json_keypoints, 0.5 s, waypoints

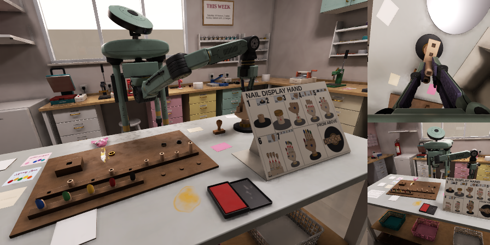R 553 477 189, 0 1 -100, 92 40 0, 15. Base. Camera 1282 -126 378, -89 31 -34, 34 94 -6
{"arm": {"points": [553.3, 476.8, 309.4, 537.4, 470.4, 189.3, 569.4, 484.5, 189.4]}, "base": [0.0, 0.0, 0.000]}

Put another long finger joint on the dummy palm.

{"arm": {"points": [553.0, 476.9, 302.1, 530.3, 467.4, 182.0, 576.1, 487.6, 182.2]}}
